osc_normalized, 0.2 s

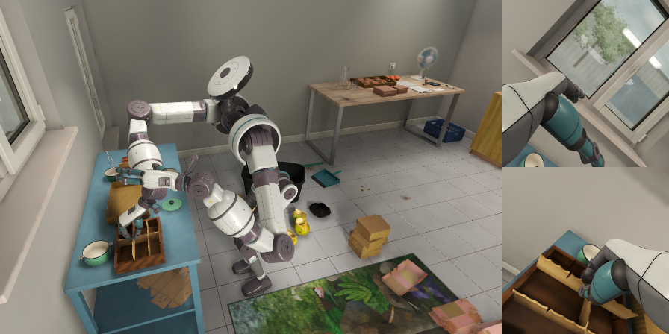R 687 219 85, 6 1 -100, 100 -4 6, 0, tips 22 49 153, 30 67 155, 6 67 154. L 599 297 475, 47 -88 -10, -87 -44 -24, 119, tips 21 14 152, 30 -130 154, 6 -130 154. Base. Camera 577 1345 1078, -33 -79 -52, -92 38 1

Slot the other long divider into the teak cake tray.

[0.001, 0.000, -0.029, -0.005, -0.013, 0.000, 0.99, 0.000, 0.000, 0.000, 0.000, 0.000, 0.000, 0.000, 0.000, 0.000, 0.000, 0.000, 0.000, 0.000, 0.000, 0.000, -1.00, 0.000, 0.000, 0.000, 0.000, 0.000, 0.000, 0.000, 0.000, 0.000, 0.000, 0.000, 0.000]
